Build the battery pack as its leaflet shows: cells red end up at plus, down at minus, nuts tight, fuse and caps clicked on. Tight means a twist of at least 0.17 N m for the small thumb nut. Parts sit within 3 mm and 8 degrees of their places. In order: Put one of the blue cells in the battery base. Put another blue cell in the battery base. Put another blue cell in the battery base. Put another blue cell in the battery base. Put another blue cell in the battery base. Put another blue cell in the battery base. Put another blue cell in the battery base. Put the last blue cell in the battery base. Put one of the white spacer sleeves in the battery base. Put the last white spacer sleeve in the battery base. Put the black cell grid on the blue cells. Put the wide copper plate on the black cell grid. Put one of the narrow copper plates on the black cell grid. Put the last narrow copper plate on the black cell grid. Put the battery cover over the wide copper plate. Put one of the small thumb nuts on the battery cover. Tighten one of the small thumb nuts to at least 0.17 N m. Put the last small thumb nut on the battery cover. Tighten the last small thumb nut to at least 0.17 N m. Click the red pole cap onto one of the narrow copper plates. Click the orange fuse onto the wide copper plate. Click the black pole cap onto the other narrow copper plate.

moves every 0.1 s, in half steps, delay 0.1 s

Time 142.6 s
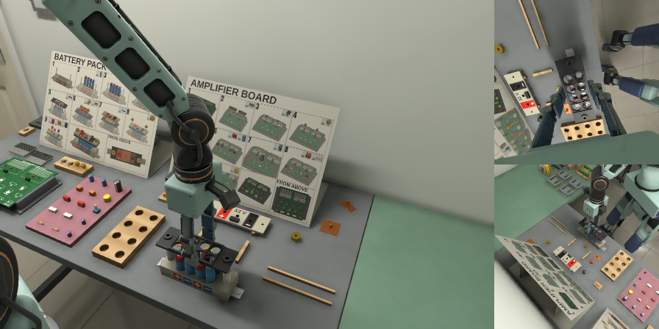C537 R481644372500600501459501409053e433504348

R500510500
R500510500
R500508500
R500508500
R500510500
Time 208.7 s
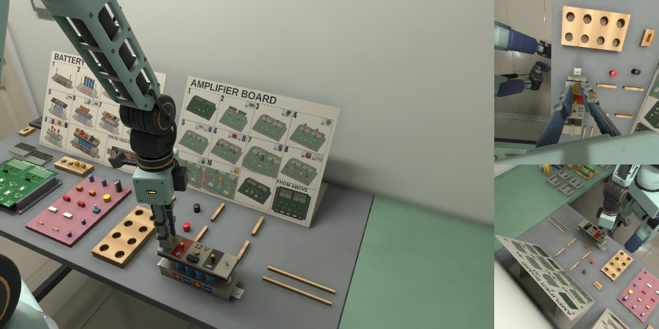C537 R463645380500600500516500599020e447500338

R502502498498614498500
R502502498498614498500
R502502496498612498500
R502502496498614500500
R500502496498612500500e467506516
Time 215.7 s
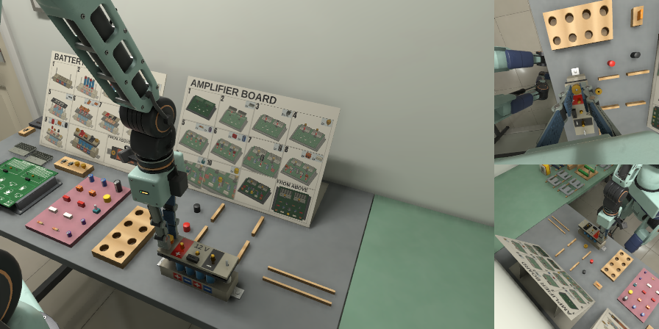C537 R464645379500600501542500591020e443500339

R500500498498616500500e465504516
R500500498498614500500
R500500498498614498500
R500500498500614498500
R500500498500616500500
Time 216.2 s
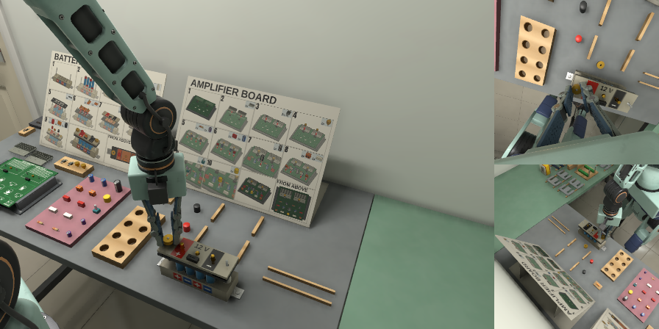C537 R463645380500600500600500505020e435501343

R500500498500616500500
R500500498500614500500e459510516
R500500498500614498500
R500498498500598498500
R502498498500570500500
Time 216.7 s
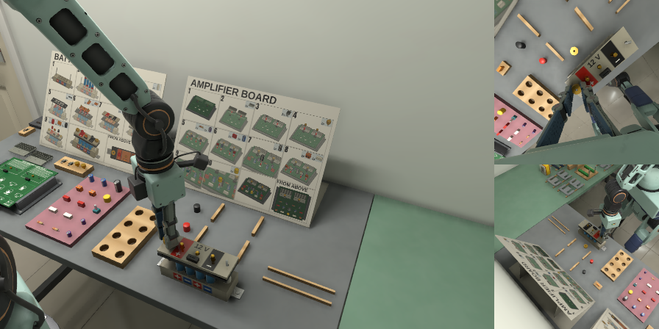C537 R463645380500600501551501414020e425503347

R502498498500552500500
R500498498498544500500
R500498498498544500500
R500498498500544500500
R502498498500544500500
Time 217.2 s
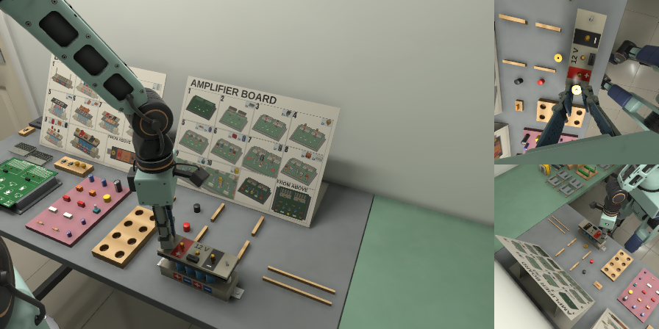C537 R463646380500600500499500400020e420505349

R502498498500544500500
R500498498500544498500e476510509
R500498498500542498500
R500498498500542500500
R502498498500544500500
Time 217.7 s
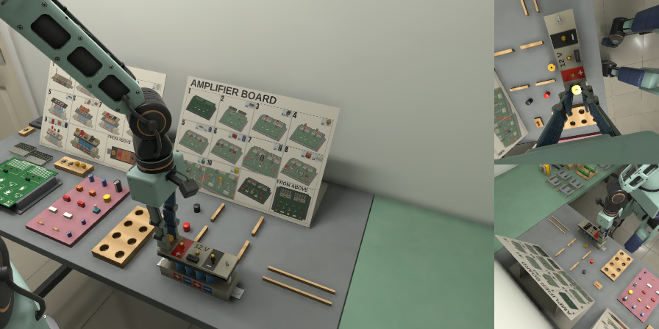C537 R463646380500600501459501409020e415507351

R502498498500544500500
R502498498500544500500
R500498498500544500500
R500498498500544498500e474516509
R500498498500542498500
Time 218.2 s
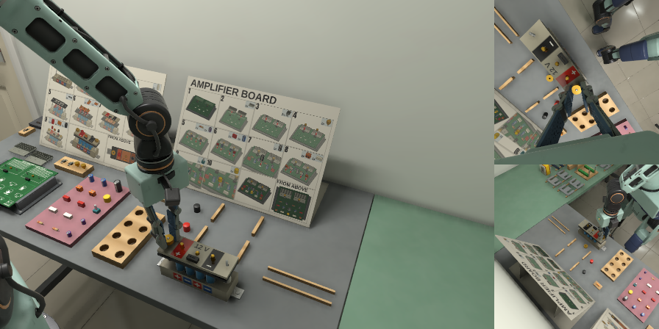C537 R463646380500600501425500434020e412510353

R500498498500542500500
R502498498500544500500
R500498500498544500500
R500498500498534500500
R500498498500516498500
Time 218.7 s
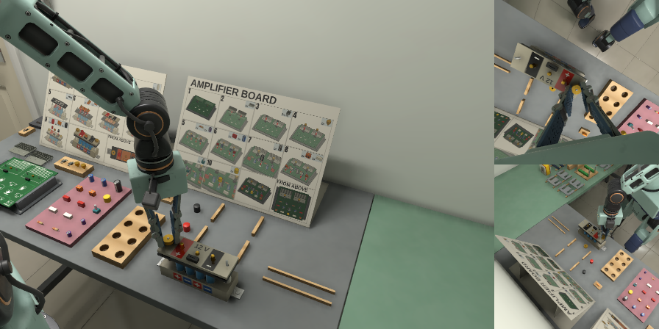C537 R463646380500600501405500469020e406513355

hold
hold
R502498498500524500500
R502498498500542500500
R500498500500530500500
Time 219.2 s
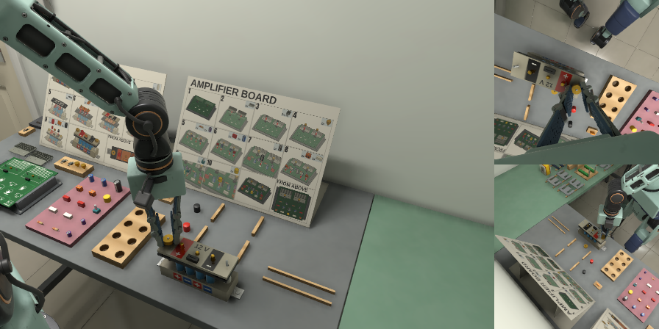C537 R463646380500600501401500483020e405514356

R500498500500512500500
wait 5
R500496498
hold
hold
R500496498500524500500e484512505
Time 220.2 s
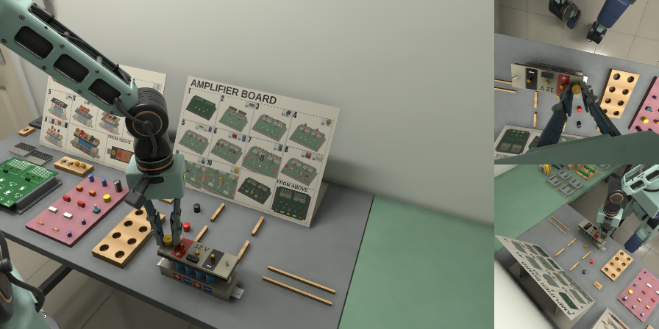C537 R463646380500600501400500497020e403515356

R500496498500544500500
R500496500500532500500
R500496500500512500500
hold
hold
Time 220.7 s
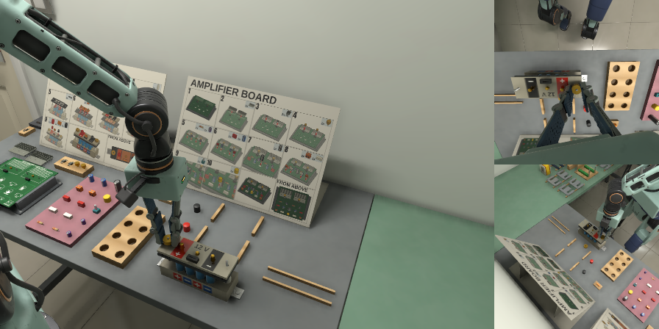C537 R463646380500600501402500518020e401518358

R500496498500524500500
R500496498500544500500
R500496498500532500500
hold
hold
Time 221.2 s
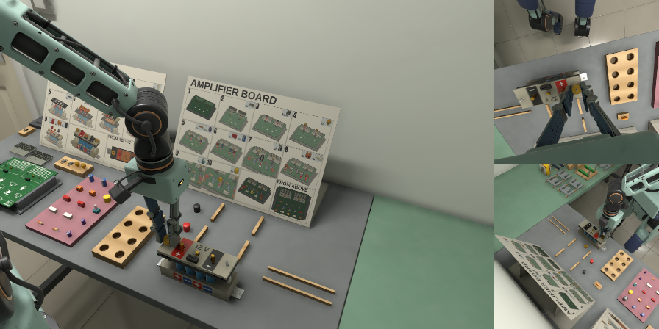C537 R463646380500600501407500538020e399519358

R500496498500524500500
R500496498500544500500
R500496498500532500500
R500496498500512500500
hold
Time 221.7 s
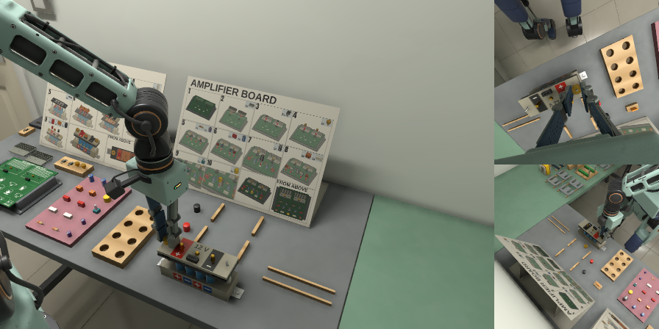C537 R463646380500600501417500556020e397521359

hold
R500496498500524500500
R500496498500544500500e480518505
R500496498500532500500
hold
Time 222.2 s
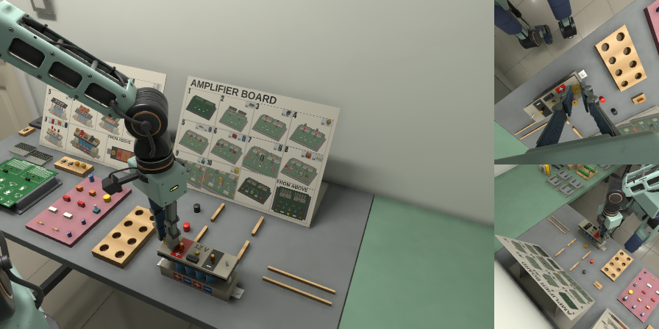C537 R463646380500600501429500571020e395523360

hold
R500500500
hold
hold
hold
R500500498500500500510
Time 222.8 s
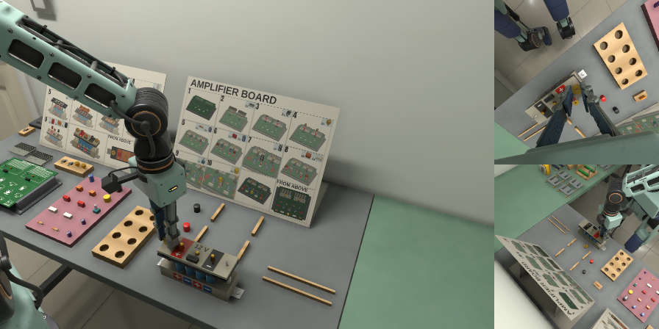C537 R463646380500600501431500572020e395524360

R500500500500500500506
hold
R500500500
R500498500500498500500
R500490500500488500500
R500480500500472500500
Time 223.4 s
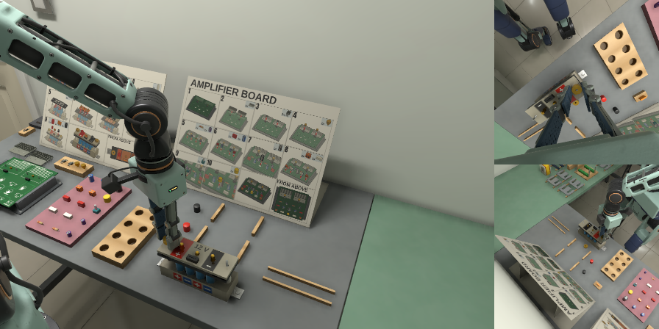C537 R463646379500600501430500572026e395524360

R500482500500442500500
R500492500500408500500
R500498500498392500500
R500500500498390500500e537468482
R500500500500390500500
